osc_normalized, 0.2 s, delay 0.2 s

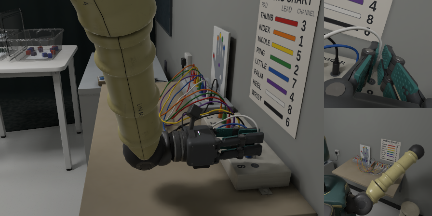R 729 -542 899, 89 -45 0, -45 -89 -1, 10. Base. Camera 242 -920 1219, 52 76 -38, 83 -56 0

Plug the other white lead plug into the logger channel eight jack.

[-0.003, -0.020, -0.050, 0.000, 0.000, 0.000, 1.00, 0.000, 0.000, 0.000]
